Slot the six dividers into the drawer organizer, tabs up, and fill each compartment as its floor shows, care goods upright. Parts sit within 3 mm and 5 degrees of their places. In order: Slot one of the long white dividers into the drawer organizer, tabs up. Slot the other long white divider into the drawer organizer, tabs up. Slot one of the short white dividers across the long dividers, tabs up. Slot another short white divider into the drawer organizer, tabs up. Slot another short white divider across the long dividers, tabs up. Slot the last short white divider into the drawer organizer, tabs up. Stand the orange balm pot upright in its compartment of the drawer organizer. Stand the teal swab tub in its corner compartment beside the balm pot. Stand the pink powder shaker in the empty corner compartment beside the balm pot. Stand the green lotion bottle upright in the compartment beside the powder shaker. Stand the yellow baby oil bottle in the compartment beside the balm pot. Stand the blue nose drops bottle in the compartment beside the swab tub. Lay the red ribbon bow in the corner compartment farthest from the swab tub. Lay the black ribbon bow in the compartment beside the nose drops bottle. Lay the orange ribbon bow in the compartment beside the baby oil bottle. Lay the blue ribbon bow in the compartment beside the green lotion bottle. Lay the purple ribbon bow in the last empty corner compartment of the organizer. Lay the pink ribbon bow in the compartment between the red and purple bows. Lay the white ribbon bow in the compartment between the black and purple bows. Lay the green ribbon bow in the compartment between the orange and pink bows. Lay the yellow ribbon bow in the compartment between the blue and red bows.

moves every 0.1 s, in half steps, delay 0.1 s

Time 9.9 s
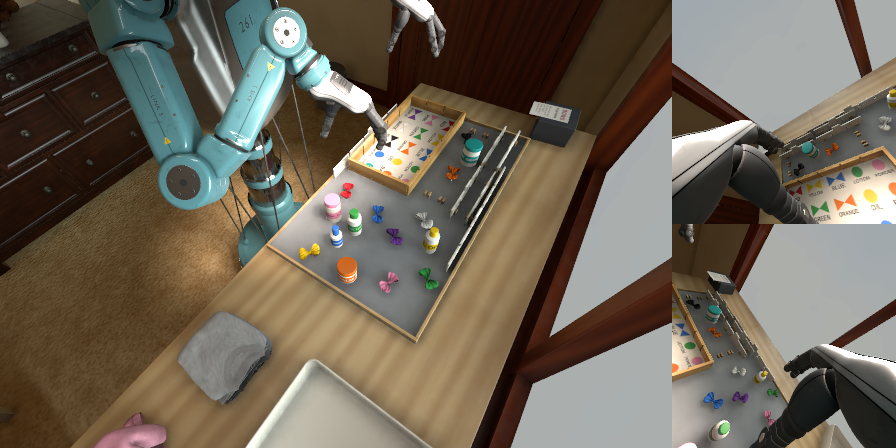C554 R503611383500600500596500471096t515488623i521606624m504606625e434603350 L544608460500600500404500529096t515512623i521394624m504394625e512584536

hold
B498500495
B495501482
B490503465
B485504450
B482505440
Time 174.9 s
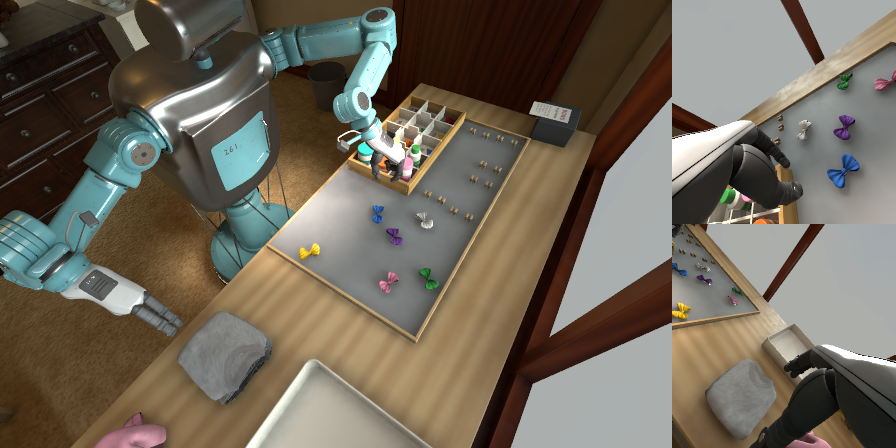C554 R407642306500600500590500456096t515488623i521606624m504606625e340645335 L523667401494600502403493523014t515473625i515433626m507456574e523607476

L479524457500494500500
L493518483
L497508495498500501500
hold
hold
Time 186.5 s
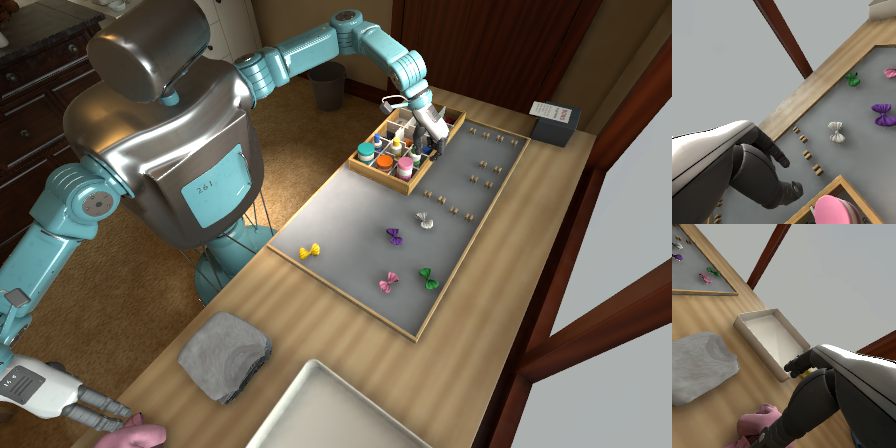C554 R396642271500600500590500456096t515488623i521606624m504606625e329645301 L553658418494600504419493559013t516473625i515433625m506457574e504611496

L472490450499470498500
L457504427499456496500
L449516410499446496500
L445524403499442496500e540482386
L444530401498442494500e533482369
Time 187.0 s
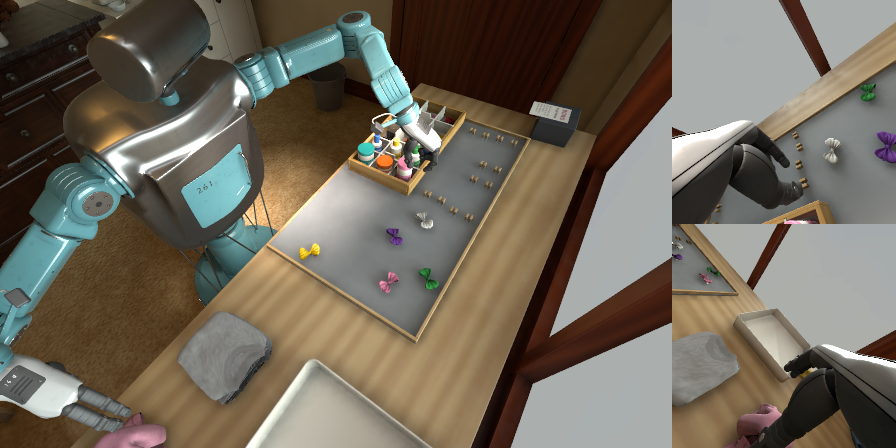C554 R396642271500600500590500456096t515488623i521606624m504606625e329645301 L543659401496600502404495527013t516473625i515433625m506457574e512607477

L447532403498442494500
L449536412499446496500
L454540423499454496500
L468536444499468498500
L481528468499480498500
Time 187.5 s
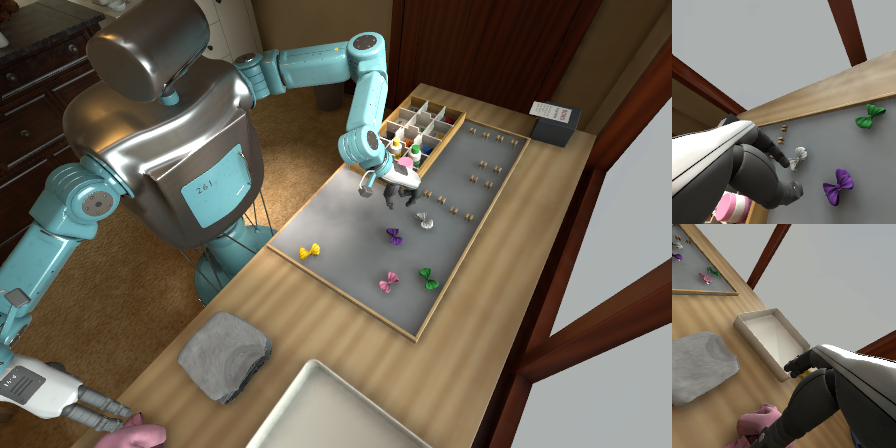C554 R396642271500600500590500456096t515488623i521606624m504606625e329645301 L530668379500600500402500481013t516473625i515433625m506457574e514610444

L492516488
L499508496
hold
hold
hold
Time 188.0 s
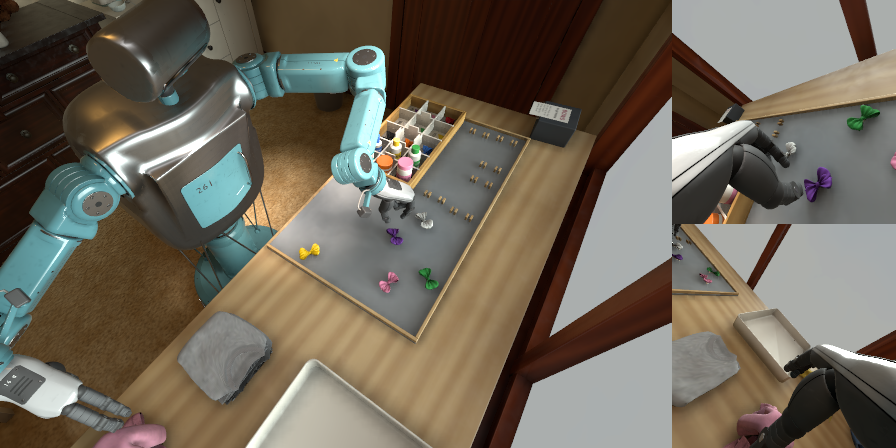C554 R396642271500600500590500456096t515488623i521606624m504606625e329645301 L529671376500600500403500476013t516473625i515433625m506457574e513611441

L501512498
L502528493500504500500e500510492
L501550489500506500500e499518490
L501562489500508500500e499526488
L502558491
L501548496
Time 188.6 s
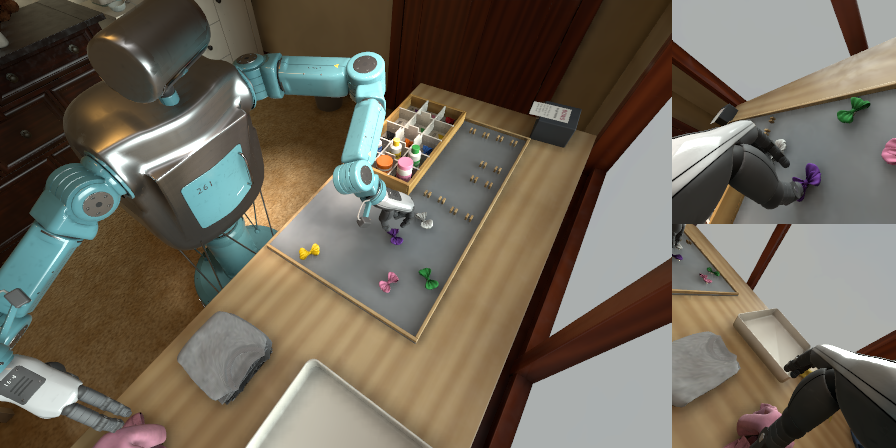C554 R396642271500600500590500456096t515488623i521606624m504606625e329645301 L529682374500600500402500480013t516473625i515433625m506457574e513616439

L500536500
L500526500
L500514500
L500504500500502500500
hold
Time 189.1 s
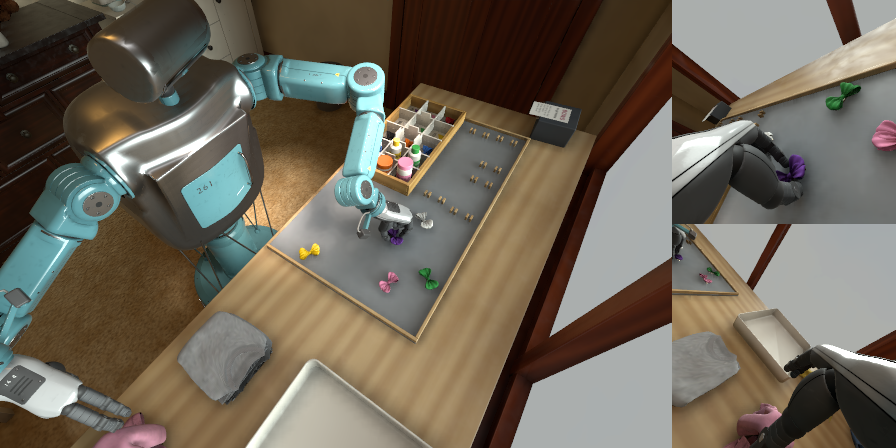C554 R396642271500600500590500456096t515488623i521606624m504606625e329645301 L529689373500600500402500480013t516473625i515433625m506457574e513620438

hold
hold
Lt499495500i500504500
hold
Lt500495500i500505500
Lt500495500i500505500
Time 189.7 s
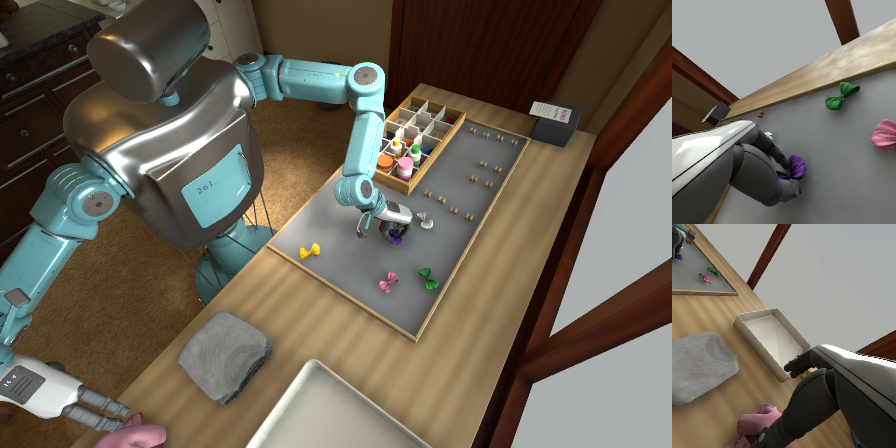C554 R396642271500600500590500456096t515488623i521606624m504606625e329645301 L529689373500600500402500481007t515469625i515436625m506457574e513620438

Lt500495500i500505500
Lt500495500i501505500
Lt500495500i501505500
Lt500497499i500503499
Lt501494498i501506498m500500498
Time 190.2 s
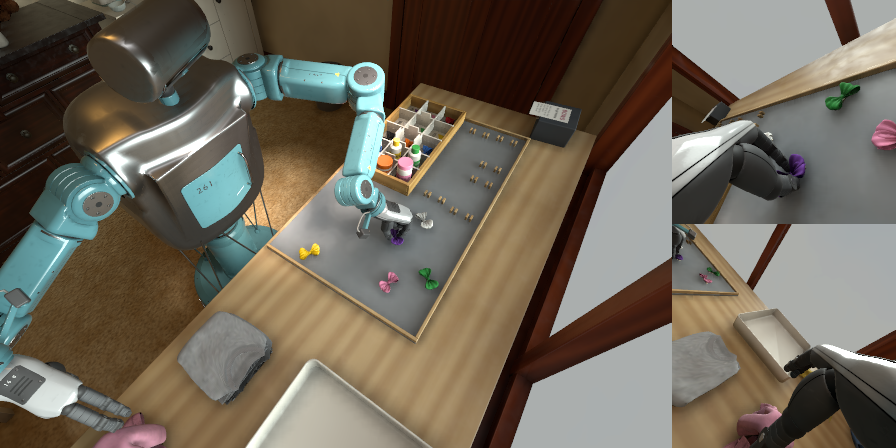C554 R396642271500600500590500456096t515488623i521606624m504606625e329645301 L529689374500600500402500481001t515465625i516441626m506457574e513620438

Lt501495498i501504498m500500497
L500490500t501494499i501505499m500500497
L500470500m500500497
L501442502t500495499m500500497
L503414510t500495498m500500497e503450520
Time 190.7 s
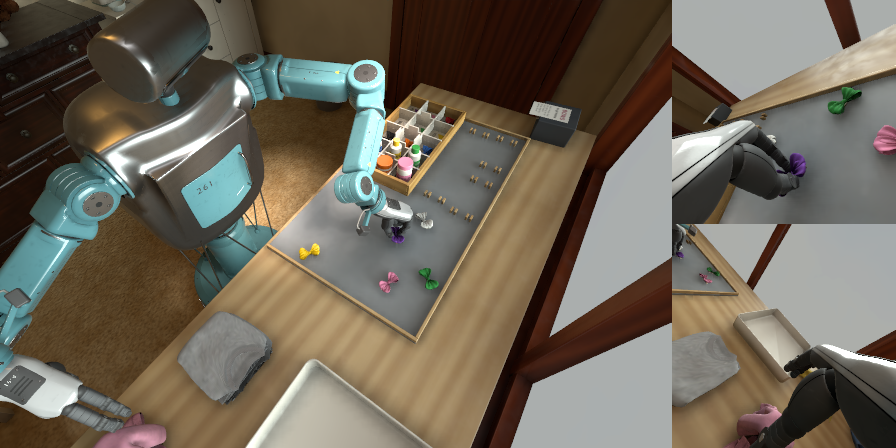C554 R396642271500600500590500456096t515488623i521606624m504606625e329645301 L529683374500600500402500481000t515463625i516442626m506456570e513617439

L509408535500506500500e506448546
L517428572500512500500e508458591
L523454601501518502500t501494498i501506498m500500499e505474625
L526470613501520502500t501493498i501507498m500500498e495488636
L527482615500520500500t501492498i501508498e483498637
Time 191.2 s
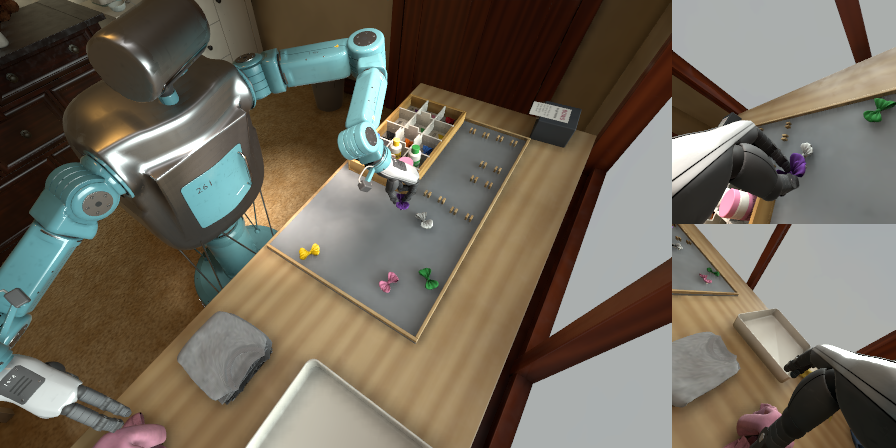C554 R396642271500600500590500456096t515488623i521606624m504606625e329645301 L534666393500600500400500492000t515463624i516442626m506456567e514608464

L527488617500520500500t501491497i501509497m500500497
L528492619500520500500t501490497
L528494619502520501500t501489496i501510496m500499498
L527494617502520501500m500499498
L527494617500520500500
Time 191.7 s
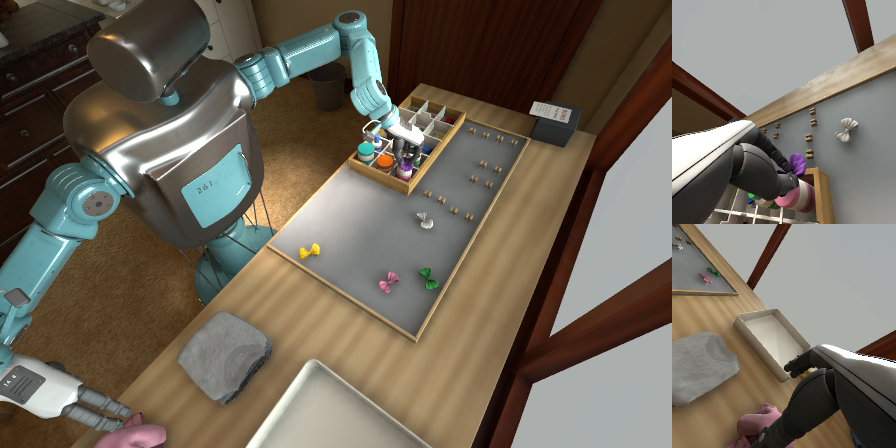C554 R396642271500600500590500456096t515488623i521606624m504606625e329645301 L541663424500600500401500511000t515462624i516443625m506455564e502612499

L528494619500520500500t501490497
L528494619502522499500
L528494619502522499500
L528496619500520500500e421530554
L528496619500520500500e432530539
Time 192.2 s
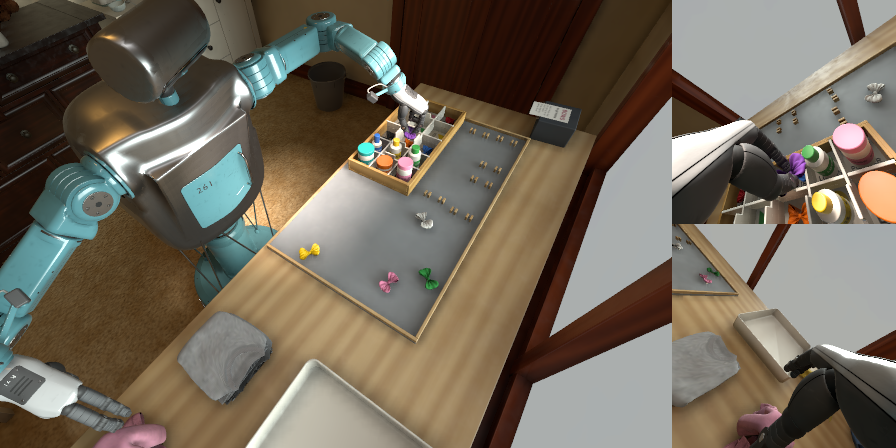C554 R396642271500600500590500456096t515488623i521606624m504606625e329645301 L548662455500600500404500529000t515463624i516443625m506455563e480620520

L527496617500520500500e444526530
L527496617502522499500e458520520
L528498619502522499500
L528504619502522499500
L527510617502520499500
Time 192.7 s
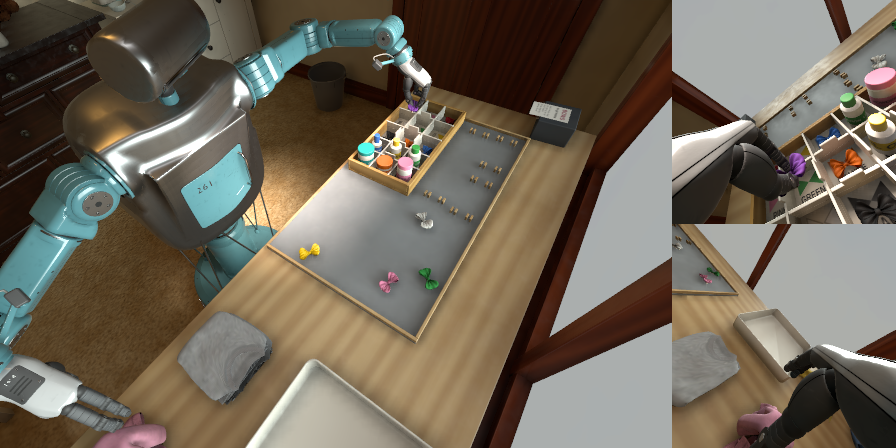C554 R396642271500600500590500456096t515488623i521606624m504606625e329645301 L556661486500600499412500547000t515463624i516443625m506455563e470625525

L526524611502520499500e505504497
L523542600502518499500e512510492
L517552576502514499500e512508492
L510550543502508499500
L505536517502504499500
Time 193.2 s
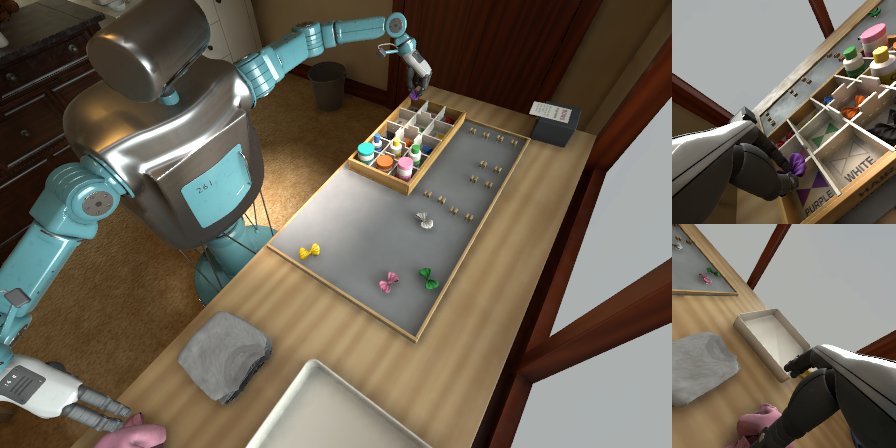C554 R396642271500600500590500456096t515488623i521606624m504606625e329645301 L561671508500600499419500558000t515463624i516443625m506455563e472626524

L501518504t501491497i501508497
Lt501494499i501505499
L500500500t501496499i500504499m500500501
Lm500501502
Li501505498m500501503
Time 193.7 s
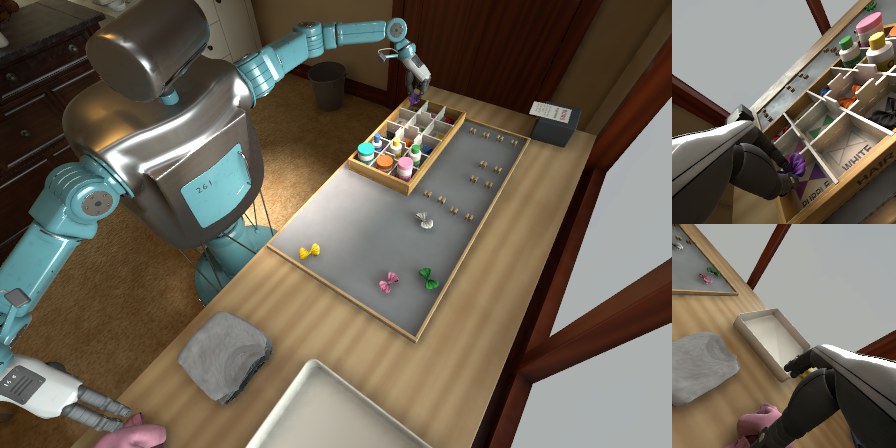C554 R396642271500600500590500456096t515488623i521606624m504606625e329645301 L561674509500600500419500559000t515463625i516442626m506455564e472626524

hold
hold
hold
L500518500
L499536502
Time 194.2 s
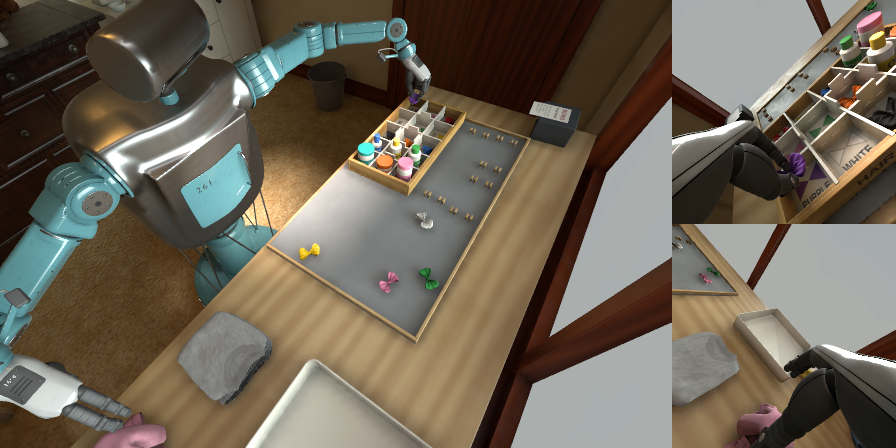C554 R396642271500600500590500456096t515488623i521606624m504606625e329645301 L561675508500600500419500559000t516463624i516442625m506456566e472626524

L499548502
L500548500
L500538500
L500526500
L500514500
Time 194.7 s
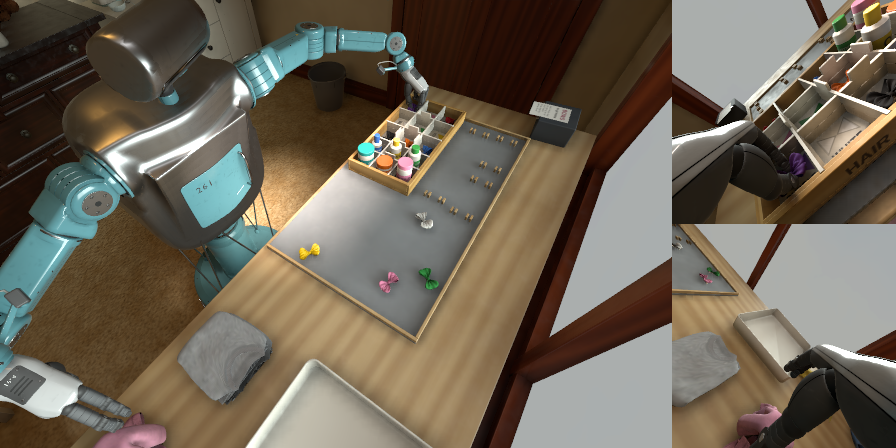C554 R396642271500600500590500456096t515488623i521606624m504606625e329645301 L561685509500600500419500559000t516463624i516442625m506456566e473627524

hold
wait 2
L500498500t500497499i500502499
Lt500499500i500499500
L500496500t500501500
L500494500t500502500i500498500
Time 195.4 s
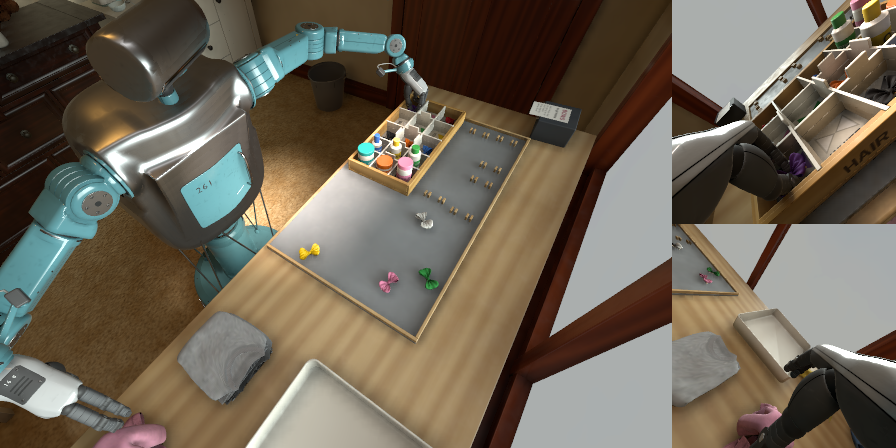C554 R396642271500600500590500456096t515488623i521606624m504606625e329645301 L561686509500600500419500559000t515464625i516442625m506456566e473627524

L500492500t500503500i500498500
L500486500t500503500i499497500
L500472500t500508500i499491500m500500502
L499458498i499493500m500501505
L497434488m500500505
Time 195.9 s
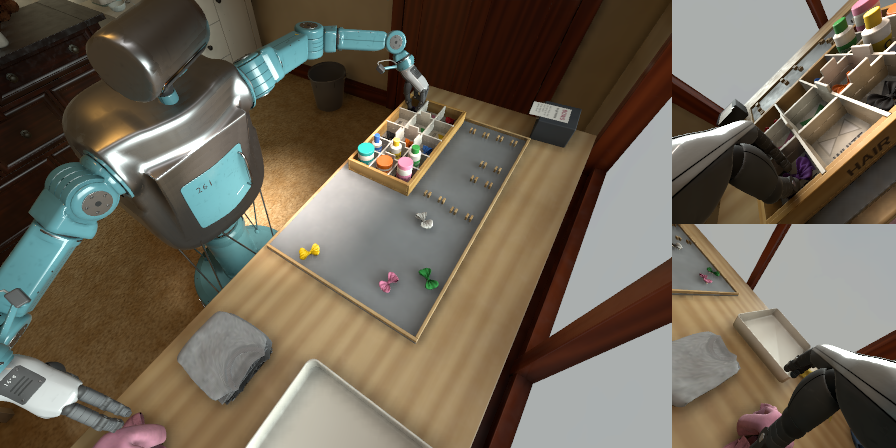C554 R396642271500600500590500456096t515488623i521606624m504606625e329645301 L561681509500600500419500559009t515470625i515436625m506456567e472626524

L494418471m500500505
L487432435m500500502e495498503
L478456402500502500500m500500502e493502504
L475476385m500500502e498500501
L474486381e506494498
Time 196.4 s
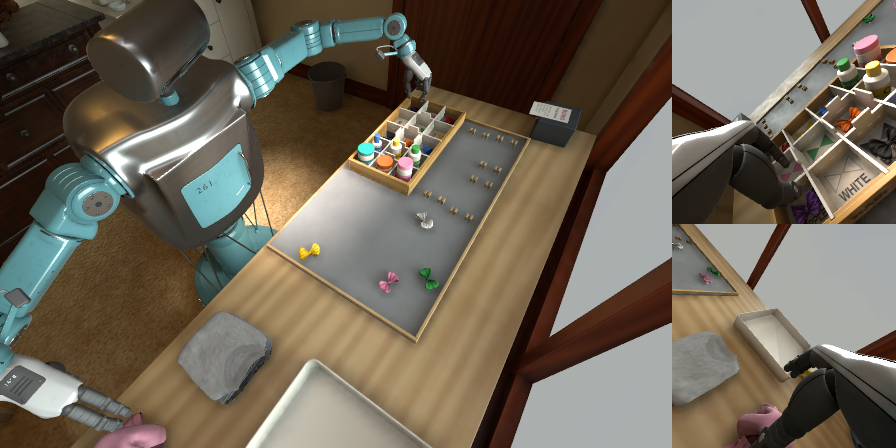C554 R397642271500600500590500456096t515488623i521606624m504606625e329645301 L557666493500600501420500559013t515473625i515433625m507457573e470625525

L473492379498502501500e515492494
L471496379e524490489
L473496379
L471496379498502501500
L471496379
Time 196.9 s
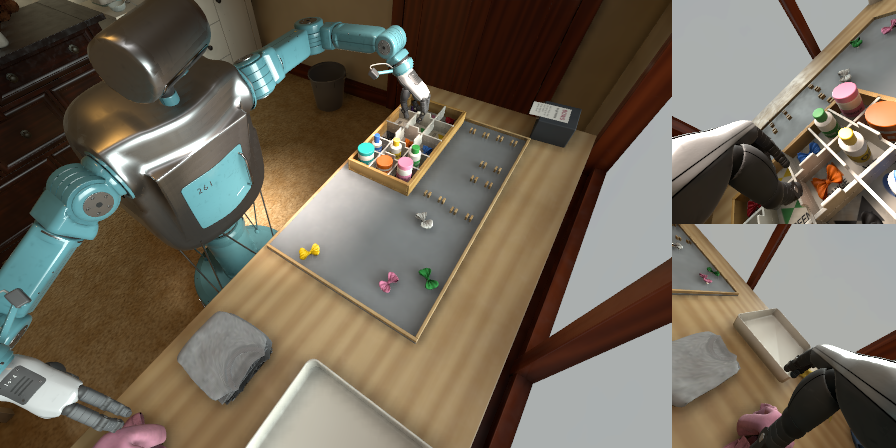C554 R396642271500600500590500456096t515488623i521606624m504606625e329645301 L550664461500600500420500560013t515473625i515433625m507457574e478622522

L473496379
L473498379
L473498379500502500500
L473496379
L471496379e569468425
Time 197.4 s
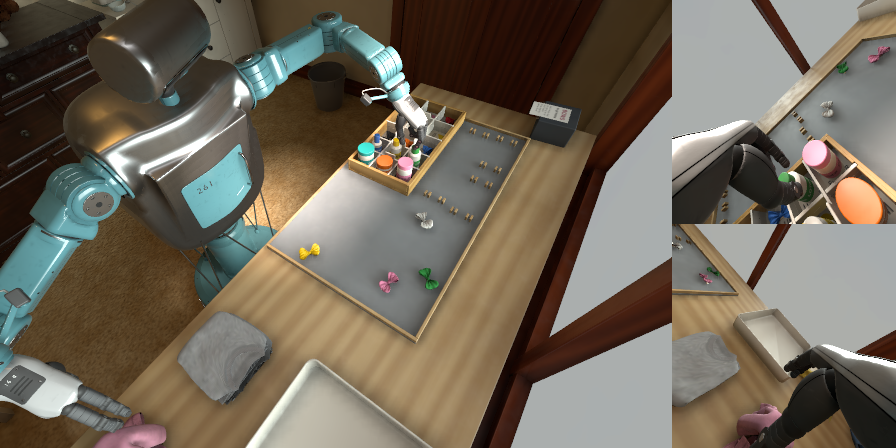C554 R396642271500600500590500456096t515488623i521606624m504606625e329645301 L543663429500600501421500561013t515473625i515433625m507457574e494616508

L472496381498502501500e563464419
L474496381
L474498381
L473498379
L471498379e538476388
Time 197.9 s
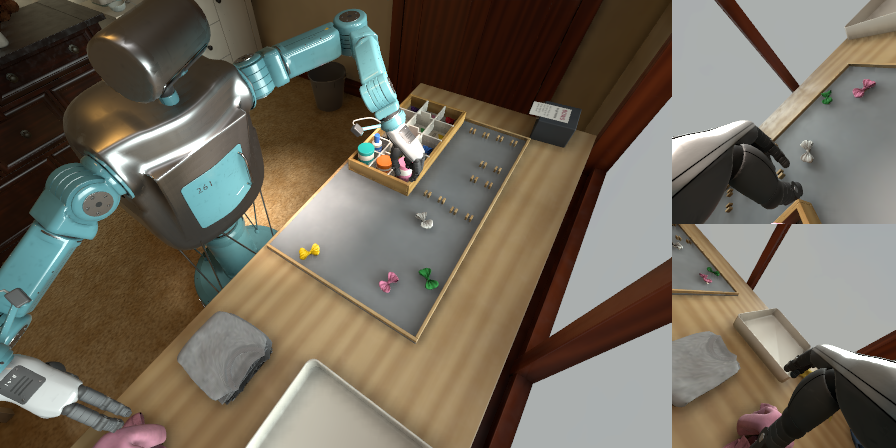C554 R396642271500600500590500456096t515488623i521606624m504606625e329645301 L536662398500600500422500562013t515473625i515433625m507457574e510608483

L471496379500502500500
L474496381
L473500379
L471506379498502499500e500494384
L472510381
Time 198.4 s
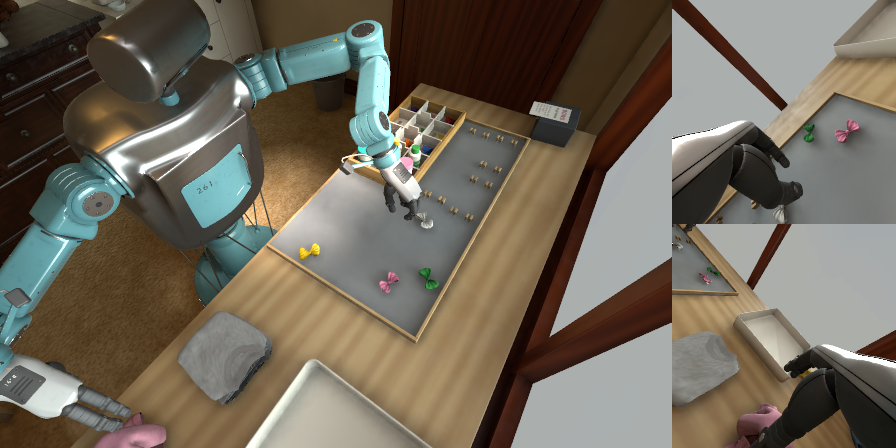C554 R396642271500600500590500456096t515488623i521606624m504606625e329645301 L529662366499600501422499563013t515473625i515433625m507457574e514605451

L475522391
L478534404
L487538435
L493534467
L499522490
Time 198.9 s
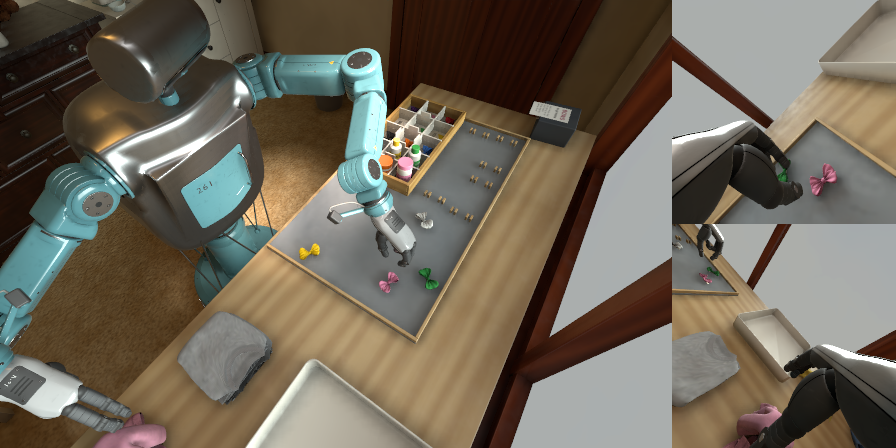C554 R396642271500600500590500456096t515488623i521606624m504606625e329645301 L523669342500600500423500563013t515473625i515433625m507457574e510610430

L499510498500502500500
hold
hold
hold
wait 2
L501498502
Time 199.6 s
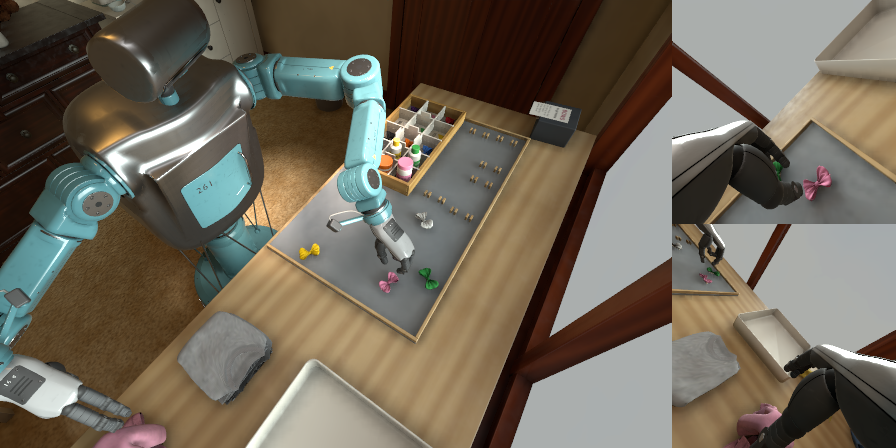C554 R396642271500600500590500456096t515488623i521606624m504606625e329645301 L523671342500600500423500564013t515473625i515433625m507457574e510610430

hold
hold
hold
L499514498e499500496
L499530496
L496550493500502500500
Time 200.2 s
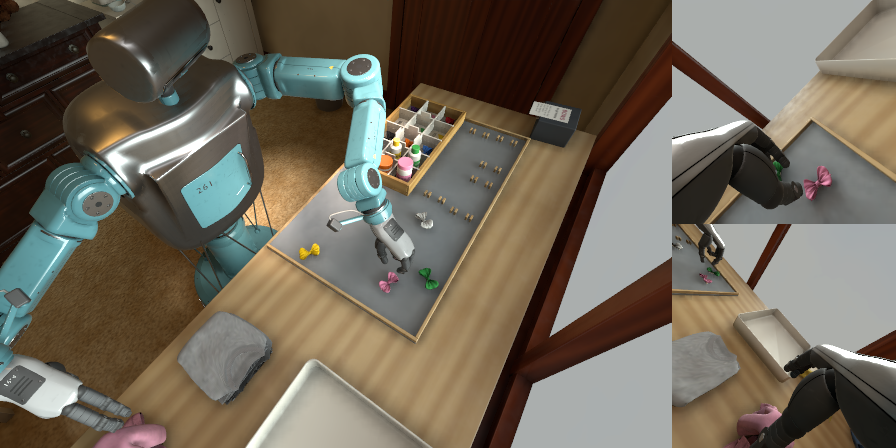C554 R396642271500600500590500456096t515488623i521606624m504606625e329645301 L523673342500600500423500564013t515473625i515433625m507457574e510611429

L495562491500504500500
L496560493
L497550497
L498536501
L500526500
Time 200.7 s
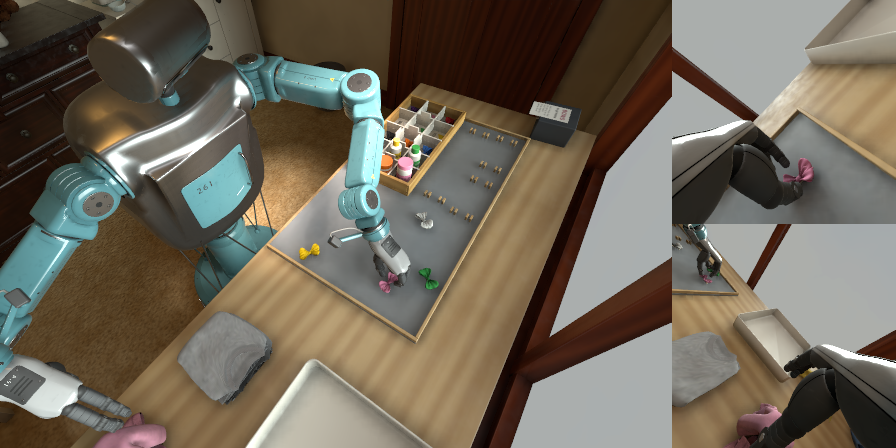C554 R396642271500600500590500456096t515488623i521606624m504606625e329645301 L522686340500600500424500565013t515473625i515433625m507457574e509619427

L500514500
hold
L500500500
Le499492498
hold
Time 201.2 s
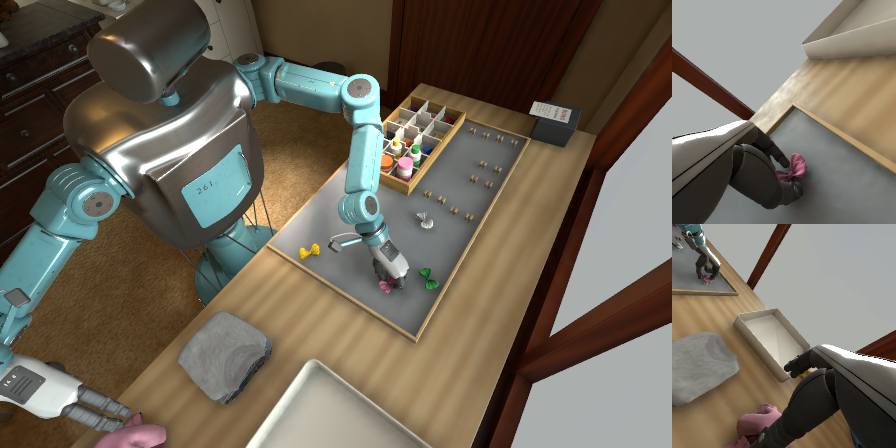C554 R396642271500600500590500456096t515488623i521606624m504606625e329645301 L522689340500600500424500565013t515473625i515433625m507457574e509620427

hold
hold
Lt500494500i500504500
hold
Li500504500
Lt500495500i501505500
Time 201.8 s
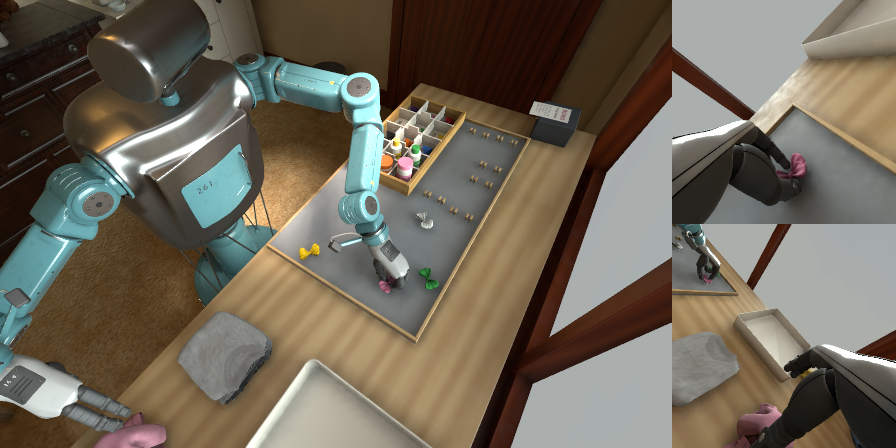C554 R396642271500600500590500456096t515488623i521606624m504606625e329645301 L522689340500600500424500565006t515468625i515436625m507457574e509619427

Lt500495500
Lt500495500i501505500
Lt500495500i500504500
Lt500495500i500504500
Lt500497499i500502499
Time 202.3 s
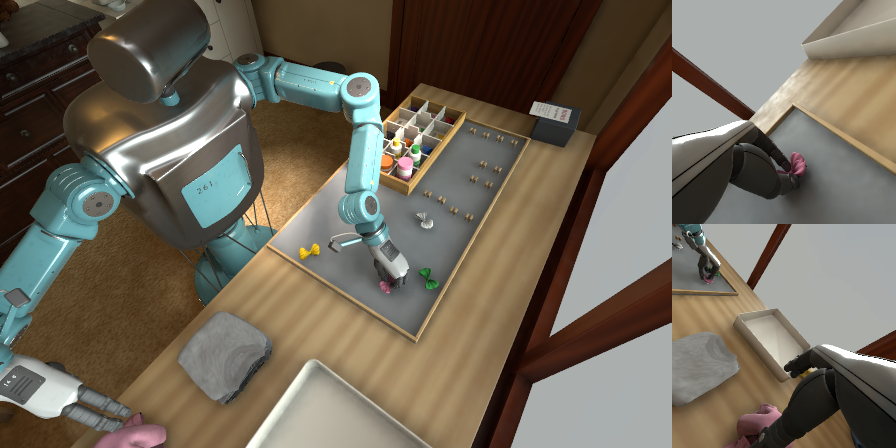C554 R396642271500600500590500456096t515488623i521606624m504606625e329645301 L522689340500600500424500565000t515463625i516441626m507457574e509619427

Lt500493497i501506498m500500498
Lt501490496i502509497m500500497
Lt501490496i502510496m500500497
L500488500t501490497m500500497
L500468500m500500497
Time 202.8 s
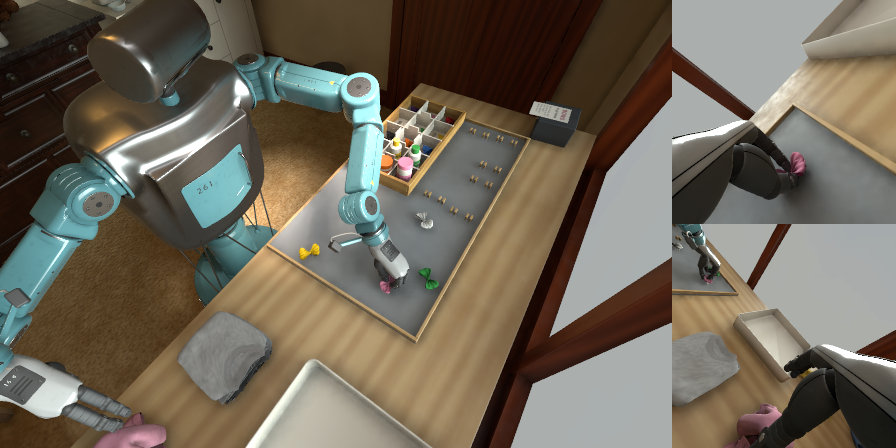C554 R396642271500600500590500456096t515488623i521606624m504606625e329645301 L522688340500600500424500565000t515461624i517443625m507457571e509619427

L503444510m500500497
L507422527i501509497m500500497
L518422553e517450562
L529442583500498500500m500500497
L535466607
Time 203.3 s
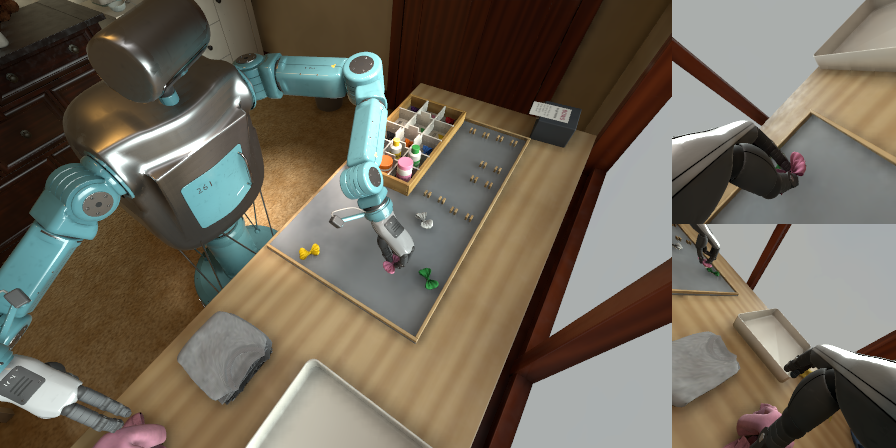C554 R396642271500600500590500456096t515488623i521606624m504606625e329645301 L526671351500600500424500565000t515461624i516442625m507456567e513609439

L537478614i501510497m500500497
L539482614500498500500e505488617
L537486614
L537490614m500499499
L539492614502498501500
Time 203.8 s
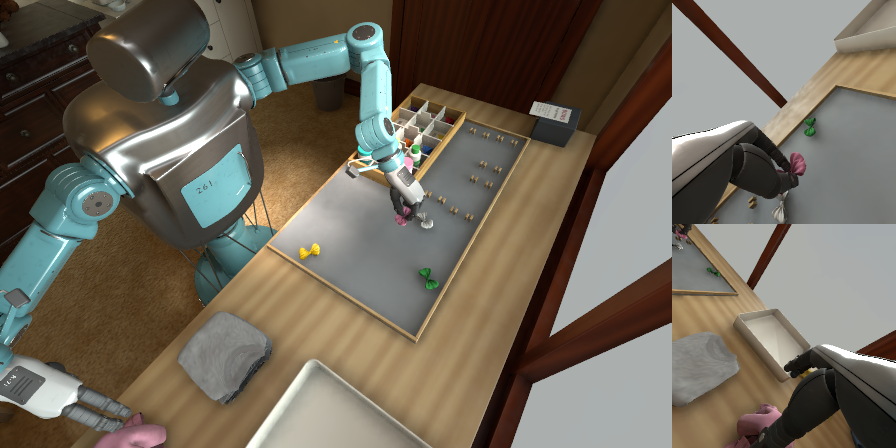C554 R396642271500600500590500456096t515488623i521606624m504606625e329645301 L536667381501600499423501564000t515461624i516443625m507456564e513608470

L539490614
L537490614501498502500e464506603
L538490616
L540490616500498500500
L539490614
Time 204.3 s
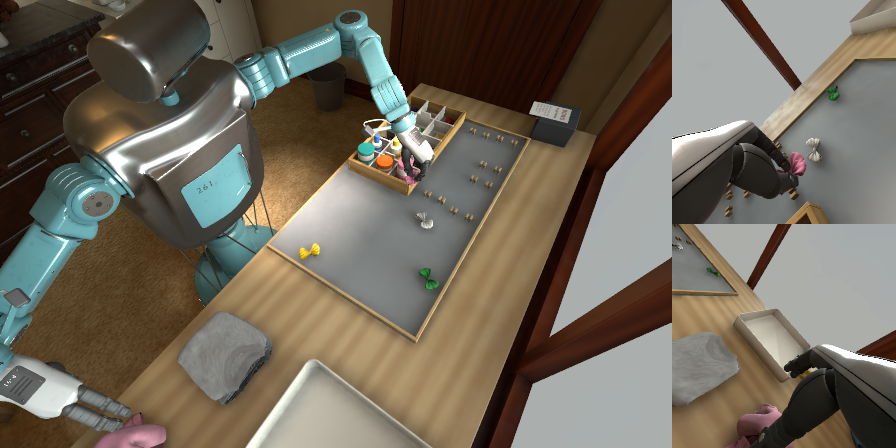C554 R396642271500600500590500456096t515488623i521606624m504606625e329645301 L546664411500600499422500563000t515461624i516443625m507455563e504611496

L537490614502498499500
L537490614
L539490614502498499500
L540490616
L538492616501498502500
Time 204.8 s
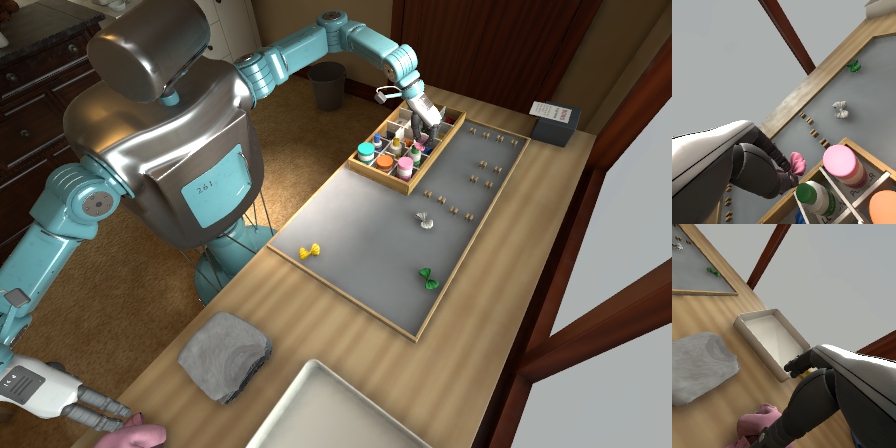C554 R396642271500600500590500456096t515488623i521606624m504606625e329645301 L556662441500600500421500562000t515461624i516443625m507455563e490617512

L537490614501498502500
L539490614502498499500
L539492614
L538496616500498500500e484510509
L537502614500498500500e492508502
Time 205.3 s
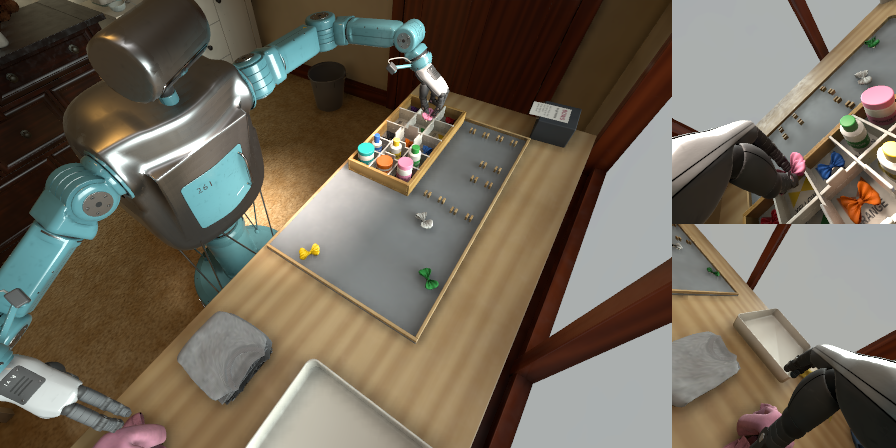C554 R396642271500600500590500456096t515488623i521606624m504606625e329645301 L566660472500600499420500560000t515461624i516443625m507455563e483619518

L539512614e499504498
L537526606502498499500e506498492
L531550593
L523560568
L512556538
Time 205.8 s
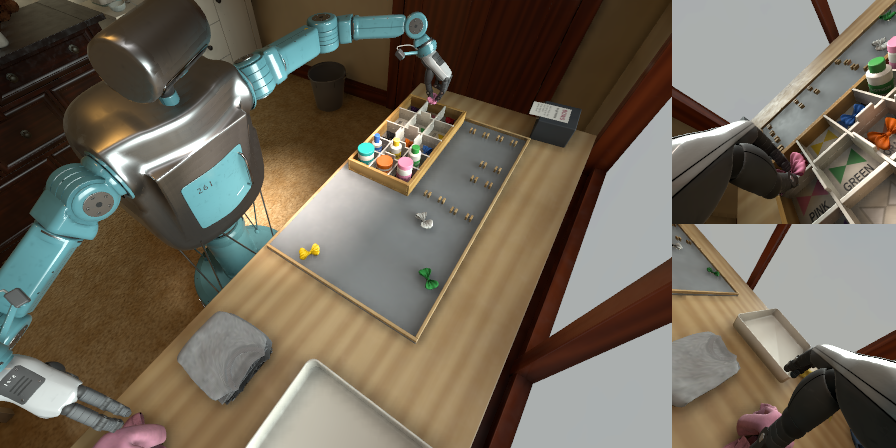C554 R396642271500600500590500456096t515488623i521606624m504606625e329645301 L574669497499600499419500559000t515461624i516443625m507455563e486619516

L504538515
L501518502
hold
hold
hold
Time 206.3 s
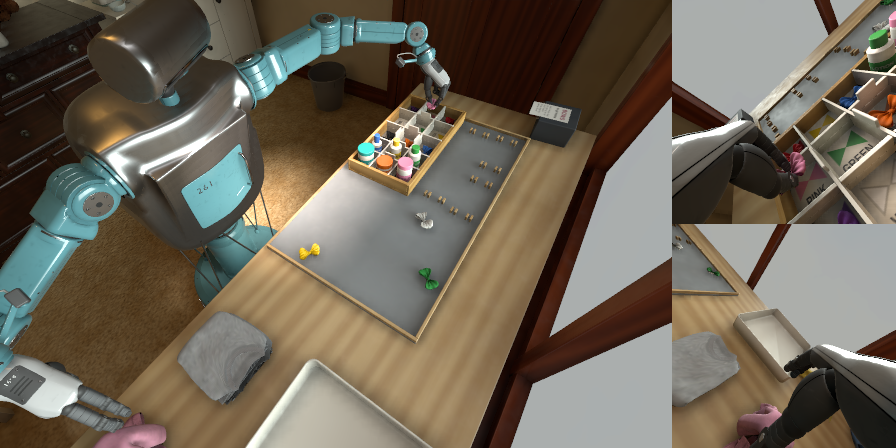C554 R396642271500600500590500456096t515488623i521606624m504606625e329645301 L575674499500600500419500559000t515461624i516443625m507455563e486619516

L500500500
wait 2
L500518500
L499536502
L499548502
L500548500
L500538500
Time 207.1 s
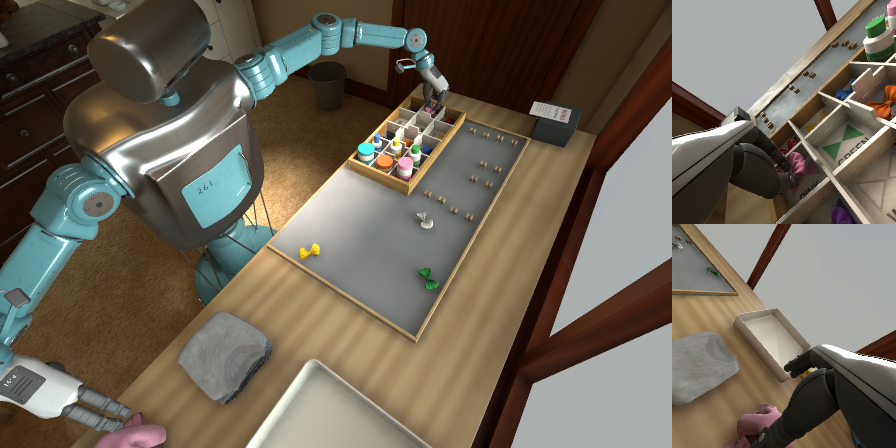C554 R396642271500600500590500456096t515488623i521606624m504606625e329645301 L574681499499600500419500559000t515461624i516443625m507455563e487620515

L501526502
L500514500
hold
hold
hold
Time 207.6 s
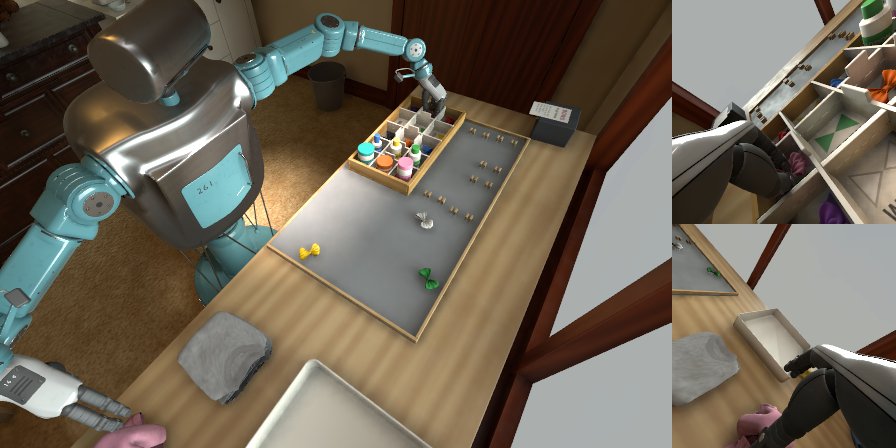C554 R396642271500600500590500456096t515488623i521606624m504606625e329645301 L575686499500600500419500559000t515461624i516443625m507455563e488620514

hold
L500498500t500495498i501505498
Lt500499500i500501500
L500496500t500501500i500499500
L500494500t500501500i500498500
L500490500t500502500i499498500
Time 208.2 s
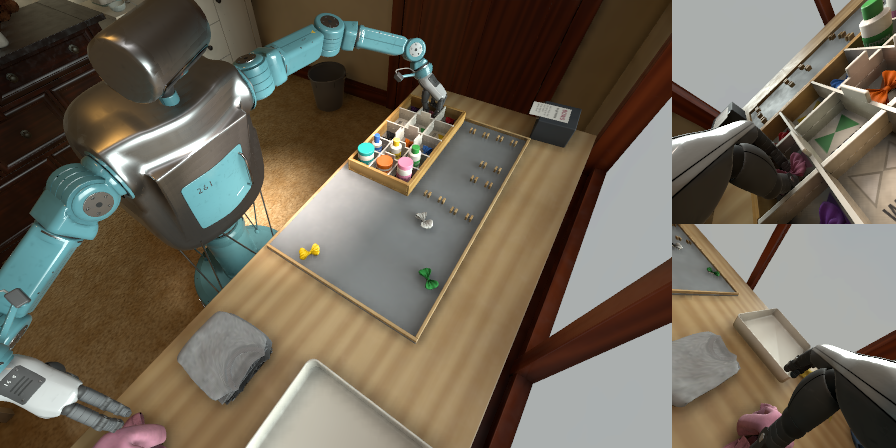C554 R396642271500600500590500456096t515488623i521606624m504606625e329645301 L575686499500600500419500559000t515463625i516441625m507455563e488620514

L500486500t500503500i499497500
L500472500t500511500i499491500m500500502
L498458494500498500500t500509500i499493500m500501507
L495442474500494500500i500496500m500500505
L488434449500488500500m500500503
